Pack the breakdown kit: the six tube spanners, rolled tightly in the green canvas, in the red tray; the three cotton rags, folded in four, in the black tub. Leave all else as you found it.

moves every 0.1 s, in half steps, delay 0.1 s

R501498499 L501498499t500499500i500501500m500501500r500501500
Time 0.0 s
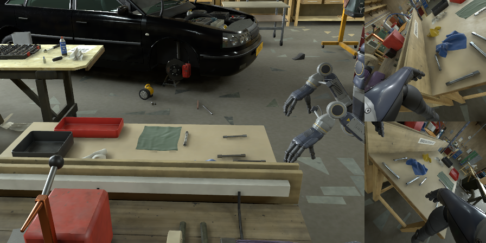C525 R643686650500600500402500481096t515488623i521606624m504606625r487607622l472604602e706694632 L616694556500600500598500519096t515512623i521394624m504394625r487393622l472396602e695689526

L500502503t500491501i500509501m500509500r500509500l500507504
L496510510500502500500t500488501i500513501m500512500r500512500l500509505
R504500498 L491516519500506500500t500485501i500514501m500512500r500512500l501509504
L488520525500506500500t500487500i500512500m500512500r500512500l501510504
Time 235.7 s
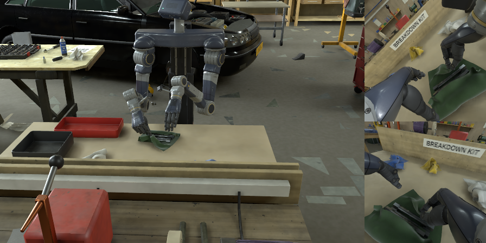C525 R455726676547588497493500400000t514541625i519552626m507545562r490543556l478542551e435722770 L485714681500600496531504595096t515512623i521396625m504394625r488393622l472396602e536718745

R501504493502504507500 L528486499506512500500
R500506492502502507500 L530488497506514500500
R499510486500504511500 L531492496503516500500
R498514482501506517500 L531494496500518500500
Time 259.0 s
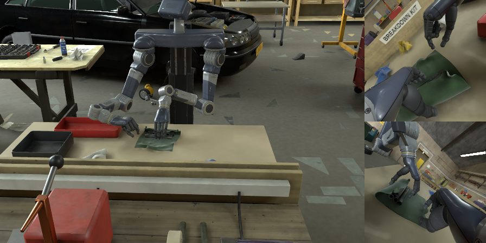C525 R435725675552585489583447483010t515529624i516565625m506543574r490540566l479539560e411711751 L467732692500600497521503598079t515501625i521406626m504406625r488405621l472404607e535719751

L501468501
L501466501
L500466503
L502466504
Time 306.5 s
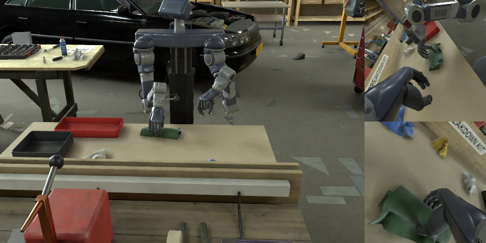C525 R469731694505598520480520404057t515511624i521583625m504583625r487580622l472580609e449722767 L532703693502600491598500521021t515471624i524435625m506434625r490460566l478461560e572713740

Rm500495500l500499500
Rt501520498r500497500
Rm500495500
Rt501511498i500491500m500493500r500493500l500494500
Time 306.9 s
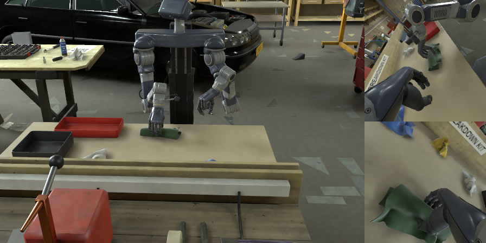C525 R469731694504598520480521404037t516525623i521577625m504578625r487578622l472579609e449722767 L532703693502600491598500521021t515471624i524435625m506434625r490460566l478461560e572713740

Rt500505499i500493500m500495500
Rt500502500i500495500r500493499l500494500
Ri500496500m500497500r500494499l500496500
Rt500501500
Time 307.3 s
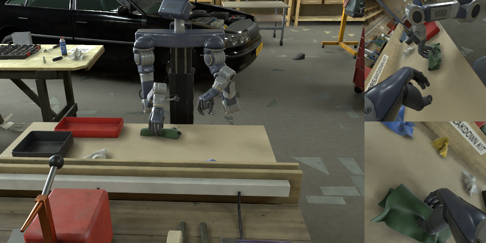C525 R469731694504598520480520404036t516524624i521574625m504574625r487571622l472572609e449722767 L532703693502600491598500521021t515471624i524435625m506434625r490460566l478461560e572713740

Rt500501500i500497500
Rt500508498i500494499m500497499l500499500
R499500504497500500500t501516497i500491499m500495499
R500500506493500502500t501520495i500489498m500494499
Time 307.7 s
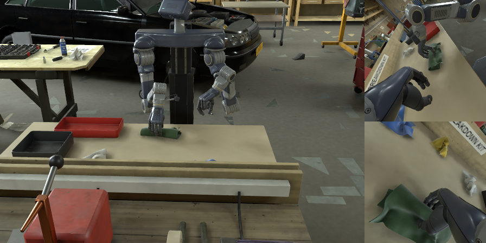C525 R469731694504598519480520404035t516523624i521573626m504573625r487570622l472570609e449722768 L532703693502600491598500521021t515471624i524435625m506434625r490460566l478461560e572713740

R502500507490500502500r500498500l500499500
R500498508489500503500t501520495i500488497m500494498r500497500l500498500
R500498508489500503500m500493498
R500500506487500502500i500490498m500494499r500497500l501498500
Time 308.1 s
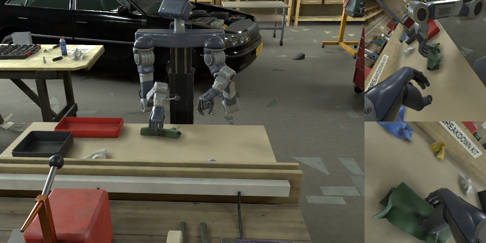C525 R469731695502599511479511403022t516533622i521569625m504570624r487568622l472569610e446722772 L532703693502600491598500521021t515471624i524435625m506434625r490460566l478461560e572713740

R500500506489500500500t501512497r500497500l501498500
R500500506490500502500
R500502506489500503500i499490498m500494499r500497500l500498500
R500502508489500503500t500510497i499491498r501496499l500498500
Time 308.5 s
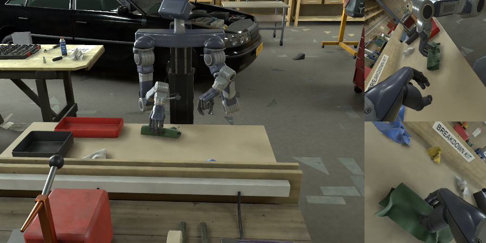C525 R469730695501600503479503402020t516533623i521568625m504568625r487566622l473567610e443723776 L532703693502600491598500521021t515471624i524435625m506434625r490460566l478461560e572713740

R500502508489500503500t500504499i500494499m500497499l500498500
R499502507490500502500t500501500i500496500m500497500l500498500
R500502506490500502500
R499502504492500503500t499501500r500497500
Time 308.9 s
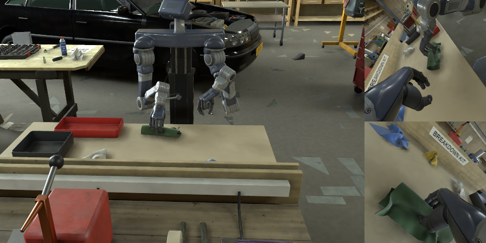C525 R469730696499600495479495402021t516531623i521567626m504567626r488564622l473564610e440722781 L532703693502600491598500521021t515471624i524435625m506434625r490460566l478461560e572713740

R499502504493500502500t499501500r500497500l500499500
Rt499500500i500497499
Rl500499500
Rt499500500i500498499
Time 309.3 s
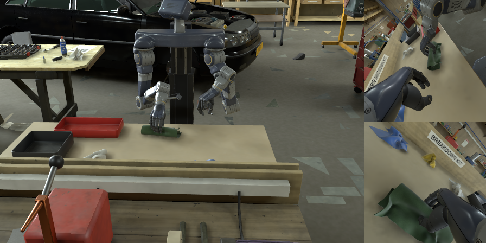C525 R469730696498600492479492403021t516530623i521567625m504566626r488563622l472563610e439722782 L532703693502600491598500521021t515471624i524435625m506434625r490460566l478461560e572713740

Rt499500501m500499500
Rt499500501
Ri500499500
Rr500498500
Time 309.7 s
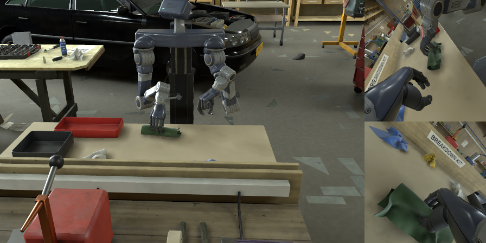C525 R469729696498600492479492403022t516529624i521567625m504566626r488563622l472563610e439722782 L532703693502600491598500521021t515471624i524435625m506434625r490460566l478461560e572713740

Ri500498500l500499500
hold
Rr500498499
hold
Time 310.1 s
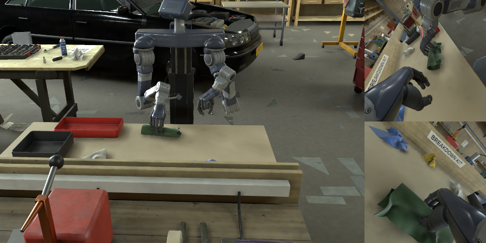C525 R469729696498600492479492403022t516529624i521567626m504566626r488562622l472562610e439722782 L532703693502600491598500521021t515471624i524435625m506434625r490460566l478461560e572713740

hold
hold
hold
hold
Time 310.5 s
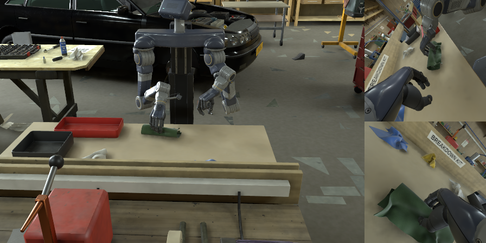C525 R469729696499600492479492403022t516529624i521567626m504566626r487561622l472562610e439722782 L532703693502600491598500521021t515471624i524435625m506434625r490460566l478461560e572713740

hold
hold
hold
R499500501
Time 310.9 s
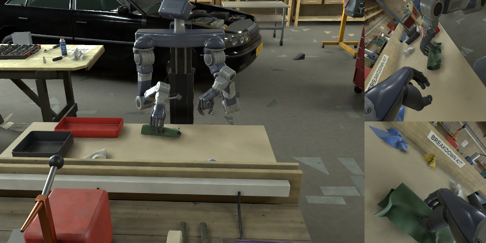C525 R469729696499600492479492403022t515529624i521567626m504566626r487561622l472562610e439722782 L532703693502600491598500521021t515471624i524435625m506434625r490460566l478461560e572713740

hold
hold
hold
R499500501
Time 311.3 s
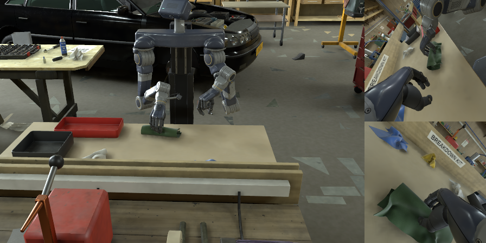C525 R469729696498600492479492403022t515529625i521567626m504566626r488561622l472562610e439722782 L532703693502600491598500521021t515471624i524435625m506434625r490460566l478461560e572713740

hold
Rr500499500
hold
hold
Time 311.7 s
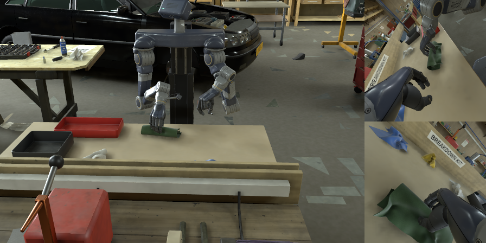C525 R469729696498600492479492403022t515529625i521567626m504566626r487561622l472562610e439722782 L532703693502600491598500521021t515471624i524435625m506434625r490460566l478461560e572713740

R500502503t499495501i500504501m500505501r500506502l499506501
R500504503t499479502i500519502m500519501r499523503l498522501
R500504503503500500500t500467500i500528500m500530500r500537500l499529498
R499502501t500469498i500528498l498527495
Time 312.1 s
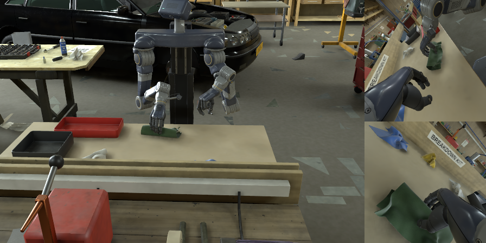C525 R469730696498600493479493402059t515510627i521585628m504584627r487583625l470583611e439722782 L532703693502600491598500521021t515471624i524435625m506434625r490460566l478461560e572713740

R499500501t501478496m500517498l502514496
R500500503501500499500t500492499r500508498l502509496
R500498503503502500500t500499500r500504499l502505497
R499498501503502500500
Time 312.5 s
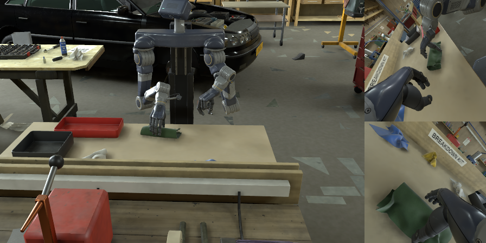C525 R469730697499600495478494403095t515490624i521601625m503601625r487601622l472599605e440722781 L532703693502600491598500521021t515471624i524435625m506434625r490460566l478461560e572713740

hold
R499500501503500500500l500501500
hold
R499498501501502499500l500499501
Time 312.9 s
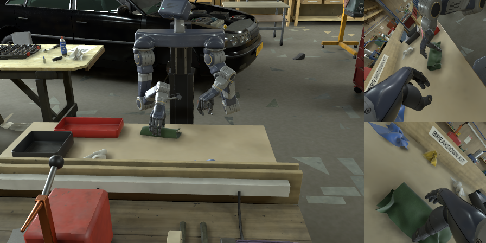C525 R469730697499600497478496402094t515492624i521601625m503601625r487601622l472602604e440722780 L532703693502600491598500521021t515471624i524435625m506434625r490460566l478461560e572713740

R500498503501502499500l500499500
R500498503503500500500
R500500503503500500500
R499500501
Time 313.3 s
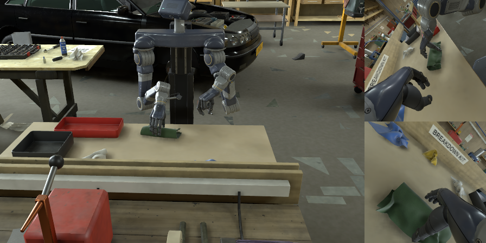C525 R469730697499600498478498403094t515492624i521601625m503601625r487601622l473598606e441722779 L532703693502600491598500521021t515471624i524435625m506434625r490460566l478461560e572713740

R499498501503500500500
hold
R500500503501502499500
R500500503
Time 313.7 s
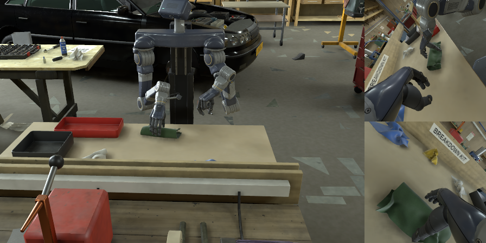C525 R469730697500600500477500403094t515492624i521601625m503601625r487601622l473597606e442722778 L532703693502600491598500521021t515471624i524435625m506434625r490460566l478461560e572713740

R499498501500500500500
hold
hold
R501500501
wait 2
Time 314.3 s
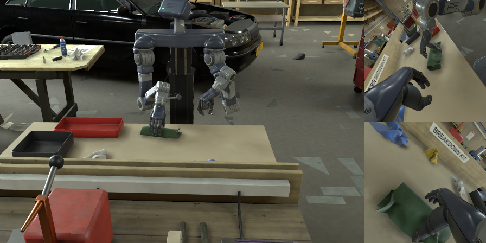C525 R469730697500600500477500403094t515492624i521601625m503601625r487601622l473597606e442722778 L532703693502600491598500521021t515471624i524435625m506434625r490460566l478461560e572713740

hold
R500494503493500502500
R502490504486500503500
R506486505480500504500
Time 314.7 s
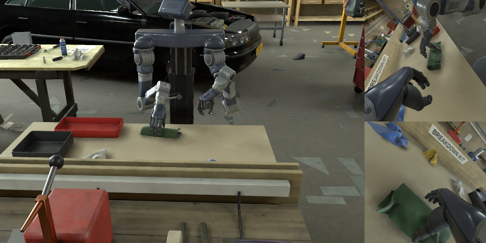C525 R469729697498600495477495403094t515492624i521601625m503601625r487601622l473597606e440722780 L532703693502600491598500521021t515471624i524435625m506434625r490460566l478461560e572713740

R507484507476502505500
R507484507475502507500
R509486505475500507500
R507488504476500505500
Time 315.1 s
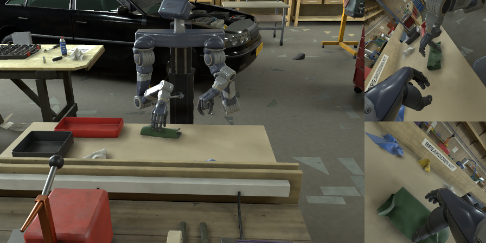C525 R471725697494597477477476406094t515492624i521601625m504601625r487601622l473597606e435721785 L532703693502600491598500521021t515471624i524435625m506434625r490460566l478461560e572713740

R506492505475502504500
R507496507473502505500
R507498507475500507500
R507502504479500505500
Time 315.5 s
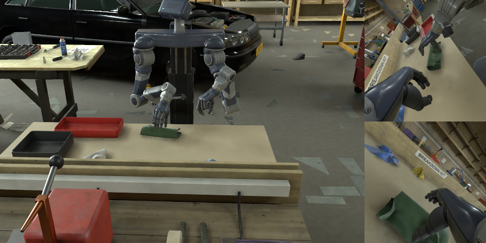C525 R473724697489591459478458412094t515492624i521601625m503601625r487601622l473597606e429720790 L532703693502600491598500521021t515471624i524435625m506434625r490460566l478461560e572713740

R506508503483500504500
R503514503490500502500
R501516501496500502500
R499512501
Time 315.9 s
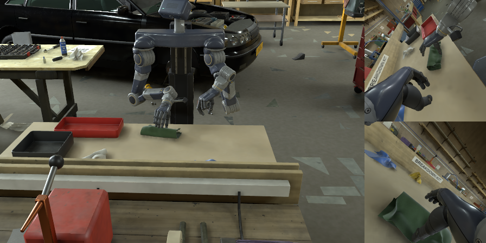C525 R473727697488587451478450416094t515492624i521601625m503601625r487601622l473597606e426719792 L532703693502600491598500521021t515471624i524435625m506434625r490460566l478461560e572713740

R499508501
hold
hold
hold
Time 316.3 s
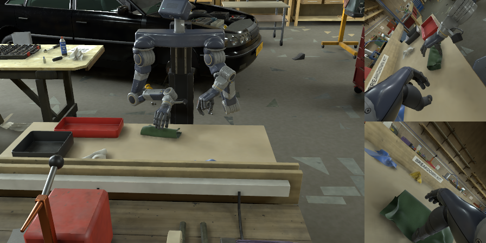C525 R473728697487587452478450416094t515492624i521601625m503601625r487601622l473597606e426718792 L532703693502600491598500521021t515471624i524435625m506434625r490460566l478461560e572713740

R502500504
R502500507
R502500510
R502500510
R502500510
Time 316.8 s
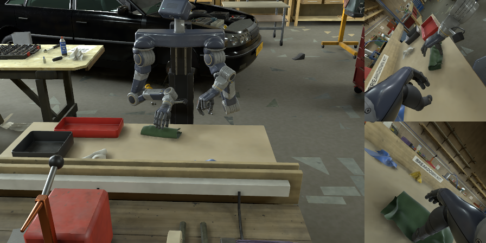C525 R474728698488587452478450416094t515492624i521601625m503601625r487601622l473597606e425718792 L532703693502600491598500521021t515471624i524435625m506434625r490460566l478461560e572713740

R500500511
R500500511
R502500510
R502500510
